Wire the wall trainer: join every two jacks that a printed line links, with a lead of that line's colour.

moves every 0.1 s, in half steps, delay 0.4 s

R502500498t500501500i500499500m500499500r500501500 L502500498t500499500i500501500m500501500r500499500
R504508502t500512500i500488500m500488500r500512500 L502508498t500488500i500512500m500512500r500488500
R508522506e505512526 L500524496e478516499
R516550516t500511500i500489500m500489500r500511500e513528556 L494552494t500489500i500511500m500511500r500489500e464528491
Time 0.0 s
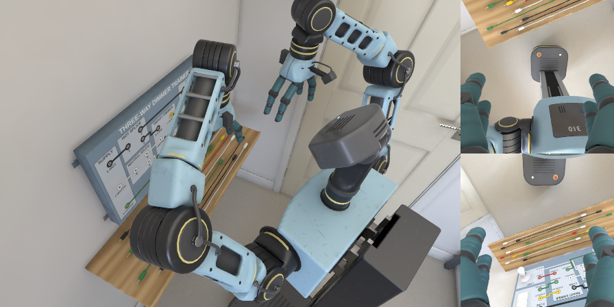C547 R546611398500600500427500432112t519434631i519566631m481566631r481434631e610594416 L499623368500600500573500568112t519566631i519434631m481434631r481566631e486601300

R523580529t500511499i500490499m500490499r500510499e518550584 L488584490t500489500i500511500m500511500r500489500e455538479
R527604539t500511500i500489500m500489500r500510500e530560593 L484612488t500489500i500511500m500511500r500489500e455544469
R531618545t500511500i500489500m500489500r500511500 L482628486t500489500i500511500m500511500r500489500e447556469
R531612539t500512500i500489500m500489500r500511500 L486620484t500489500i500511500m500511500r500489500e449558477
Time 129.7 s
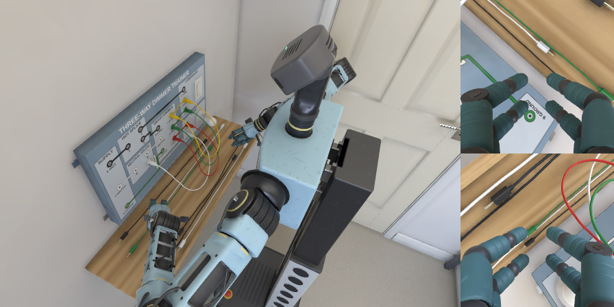C547 R518732482429571501441442443020t518482631i519518631m481518631r481482631e614643491 L447723379465573558494560421020t519518631i519482631m481482631r481518631e479653278

R438510500494514518500e430536512 L509536452504484508500
R460504507496508510500 L507518474
R482500506 L504508488502496502500
R494498504500502502500 L502502496
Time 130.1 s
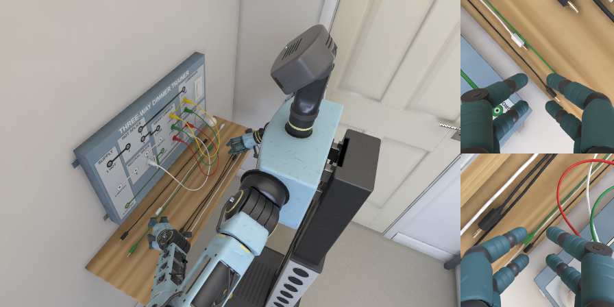C547 R513739476421561508443433451020t518482631i519518631m481518631r481482631e593645502 L447735367453570554503563422020t519518631i519482631m481482631r481518631e484653275

hold
hold
hold
hold
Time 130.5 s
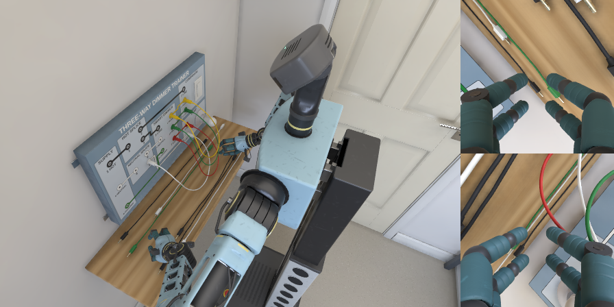C547 R505740476417555511446427457020t518482631i519518631m481518631r481482631e584650503 L448739360447567552507564424020t519518631i519482631m481482631r481518631e485654274

hold
R502500500 L502498500
L502498502
R504500500
R504500500
hold
R502500500
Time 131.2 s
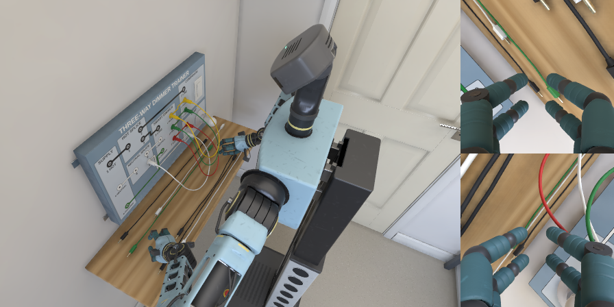C547 R504740477417554512446427457020t518482631i519518631m481518631r481482631e584650503 L448740360447567552507564424020t519518631i519482631m481482631r481518631e485654274

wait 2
Lt500493501i500502502m500502502r500499502
Lt500478501i500501506m500504505r500499506
Lt500461495i500506507m500504508r500494507
Lt500456487i500508506m500506507r500491506
Lt500468486i500506503m500506504r500494503
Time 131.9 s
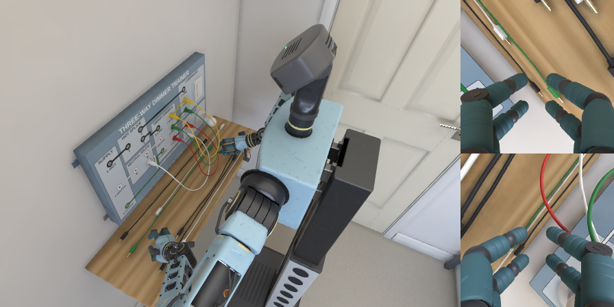C547 R505740477417554512446427457020t518482631i519518631m481518631r481482631e584650503 L448739361447567552507564424020t519518631i519482631m481482631r481518631e485654274

Lt500475484i500509501r500496501
Lt500482487r500497500
Lt500485488i500513500r500498500
Lt500486488i500513500r500499500
